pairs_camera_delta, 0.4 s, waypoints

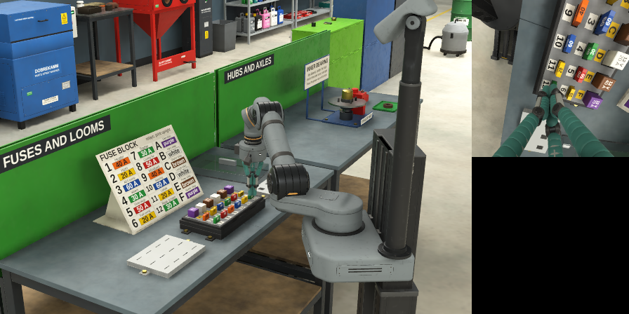R 62 131 2487, 0 93 36, -87 17 -45, 2. Base. Camera 1875, 0 -94 -35

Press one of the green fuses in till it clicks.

position x=-8 y=-5 z=-15 rotation rx=-0.7 ry=+0.2 rz=-0.5 grip=-2
